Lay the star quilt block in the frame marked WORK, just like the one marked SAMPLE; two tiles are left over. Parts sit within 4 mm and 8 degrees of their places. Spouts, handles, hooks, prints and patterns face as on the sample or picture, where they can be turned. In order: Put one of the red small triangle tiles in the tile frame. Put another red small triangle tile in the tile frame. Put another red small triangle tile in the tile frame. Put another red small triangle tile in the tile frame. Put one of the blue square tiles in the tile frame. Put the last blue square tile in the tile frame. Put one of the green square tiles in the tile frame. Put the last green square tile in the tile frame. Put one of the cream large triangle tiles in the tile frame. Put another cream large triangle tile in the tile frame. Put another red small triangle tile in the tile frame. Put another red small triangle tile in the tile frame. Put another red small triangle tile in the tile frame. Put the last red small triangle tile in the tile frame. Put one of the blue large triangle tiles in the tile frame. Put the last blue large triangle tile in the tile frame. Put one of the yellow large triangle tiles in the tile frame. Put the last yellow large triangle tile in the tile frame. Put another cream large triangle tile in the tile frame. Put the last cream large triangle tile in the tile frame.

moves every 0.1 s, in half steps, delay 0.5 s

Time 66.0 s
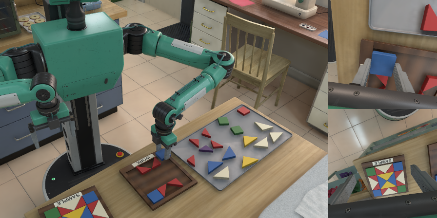C538 R414702464500600500587500549110e323661454 L506756503500600501560501420045e567687572

L498510501
L497508499
L498506501
L498506501
L499506503
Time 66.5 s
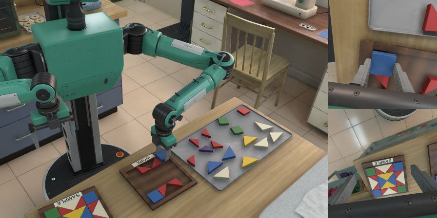C538 R414702464500600500587500549110e323661454 L506758503500600501560501420045e567688572

L499506503
hold
L499502503500500500510
L501500502500500500505
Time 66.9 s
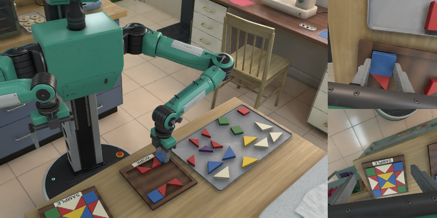C538 R414702464500600500587500549110e323661454 L506760503500600501560501420045e567689571

hold
hold
L499498503
hold
